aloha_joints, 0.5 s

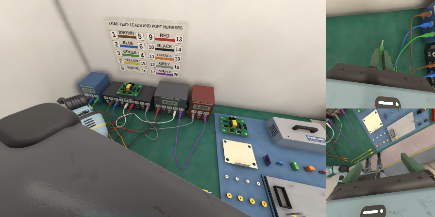R joints 130 43 -75 104 -61 115 -110, 377 -210 494, 0 0 -100, 0 -100 0, 110. L joints 34 -2 59 111 -30 -89 15, 287 629 71, 5 51 -86, 99 -11 -1, 11. Torso joints 493. Base. Head 28 47. Camera 117 37 617, 60 31 -73, 46 -89 0
[0.592, -0.034, 1.023, 1.933, -0.520, -1.553, 0.255, 0.10, 2.262, 0.745, -1.315, 1.807, -1.072, 2.011, -1.923, 1.00, 0.493, 0.000, 0.000, 0.000, 0.480, 0.822]

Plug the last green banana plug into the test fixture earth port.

[0.548, 0.095, 0.946, 1.837, -0.150, -1.557, -0.155, 0.00, 2.261, 0.745, -1.316, 1.807, -1.072, 2.011, -1.923, 1.00, 0.493, 0.000, 0.000, 0.000, 0.480, 0.822]
